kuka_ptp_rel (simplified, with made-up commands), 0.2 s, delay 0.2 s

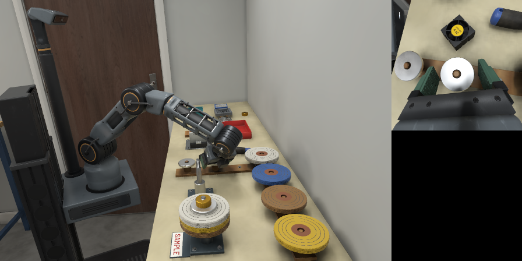R joints 46 42 75 32 96 42, 451 -266 46, 5 71 -70, 100 -8 0, 82. Torso joints 376. Base. Camera 55 -1161 535, 32 88 -35, 93 -37 -8

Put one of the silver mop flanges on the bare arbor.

PTP_REL {A1 -0.06, A2 -0.09, A3 0.12, A4 0.02, A5 -0.07, A6 0.04}
GRIP(71.0)
